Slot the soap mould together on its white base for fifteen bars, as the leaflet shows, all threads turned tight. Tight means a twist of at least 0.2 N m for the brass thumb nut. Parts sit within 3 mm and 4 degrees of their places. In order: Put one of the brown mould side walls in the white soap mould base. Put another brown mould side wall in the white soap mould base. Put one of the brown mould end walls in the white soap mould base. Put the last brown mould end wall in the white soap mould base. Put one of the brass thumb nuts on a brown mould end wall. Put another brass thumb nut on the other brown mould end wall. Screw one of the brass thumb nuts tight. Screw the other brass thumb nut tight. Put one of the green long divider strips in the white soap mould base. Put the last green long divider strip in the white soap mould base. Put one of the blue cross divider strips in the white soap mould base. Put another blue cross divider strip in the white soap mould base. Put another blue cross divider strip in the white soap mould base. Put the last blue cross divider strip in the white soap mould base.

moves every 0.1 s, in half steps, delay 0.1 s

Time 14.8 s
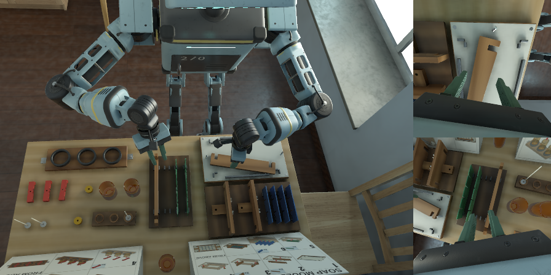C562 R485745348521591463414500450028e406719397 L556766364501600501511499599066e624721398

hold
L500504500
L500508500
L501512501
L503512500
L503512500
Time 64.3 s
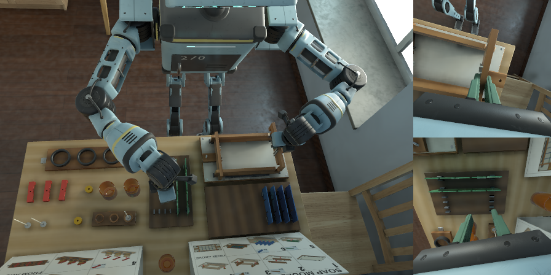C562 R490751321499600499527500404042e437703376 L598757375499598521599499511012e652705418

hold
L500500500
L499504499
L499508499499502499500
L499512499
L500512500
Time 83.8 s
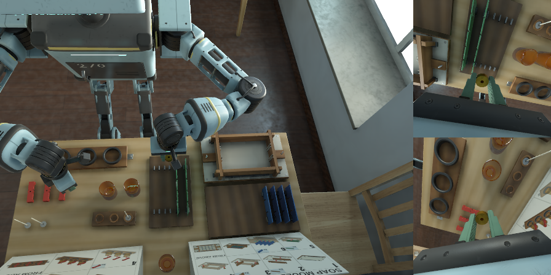C562 R414746327498600498564500424026e347703358 L494746352501600501401501489026e557702394

R496502581503462500500
R497500579501464499500e476494508
R498500569500470500500e482480505
R498500555501478501500e490484502
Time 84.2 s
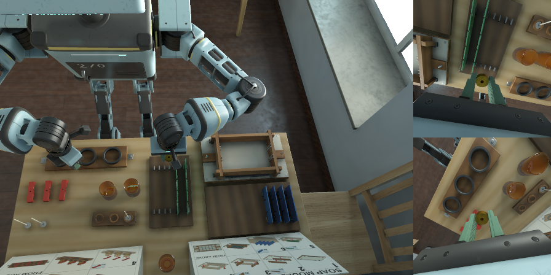C562 R414746344499600498583500444026e341703360 L494746352501600501401501489026e557702394

R498502531
hold
R500500500500500500500
hold
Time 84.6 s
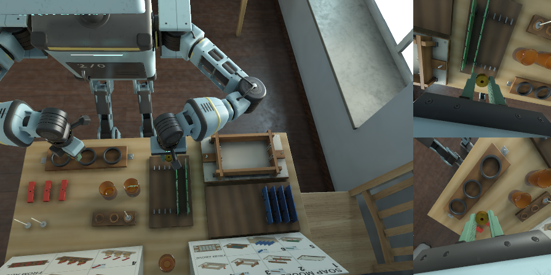C562 R413746350498600499586501450026e339701361 L494746352501600501401501489026e557702394

hold
B500501500
B500504501
B500508501
L503500500 B500511501
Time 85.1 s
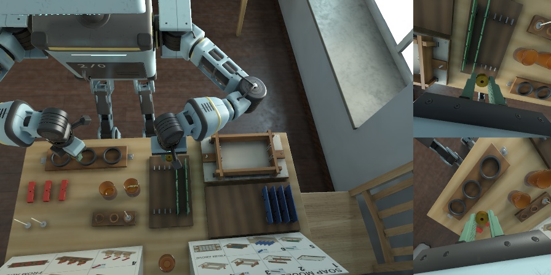C562 R414746350499600498587500450026e340701361 L495746352501600501401501489026e558702394

B499514501
B499517502
B499519503
B500522503
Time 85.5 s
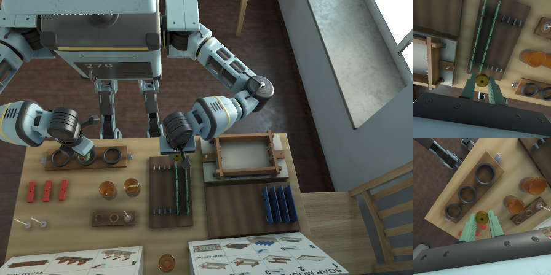C562 R421746351499600498587501450026e346701361 L502746354501600501401501489026e564702396

B500525503
B499527503
B499529503
R501498501 B499531504
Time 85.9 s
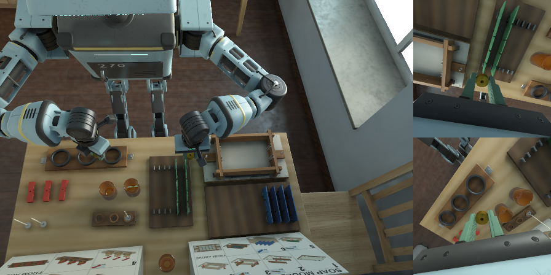C562 R434746352498600499587501451026e358701361 L514746355501600501401501488026e575702398

B499533504
B499535504
B499536504
B498537505
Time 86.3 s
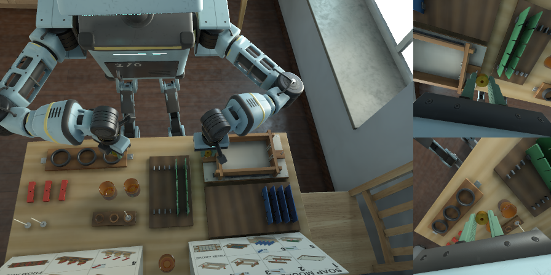C562 R450746353498600498588501452026e373701362 L530746358501600501401501487026e590702402

B498538505
B499539504
B499540504
B499539505
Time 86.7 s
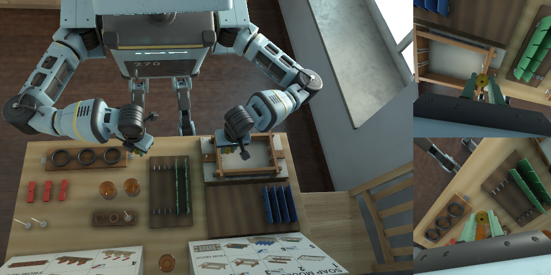C562 R468746356499600498589501454026e391701364 L548746362501600501401501485026e607702406

B498538505
B498538505
B499538505
B499538504
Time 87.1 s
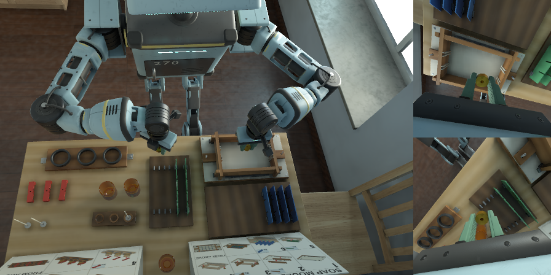C562 R486746359499600498589501455026e409701365 L566746366501600501401501484026e625702411

B499536504
B499534504
B499533504
B499531504
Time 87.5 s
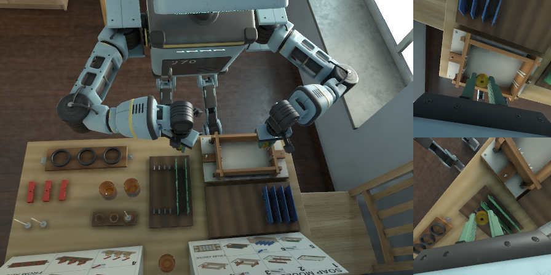C562 R503746362498600498590501456026e426701367 L583746370501600501402501483026e641702415

B499529504
B499526503
B499524502
B499522502
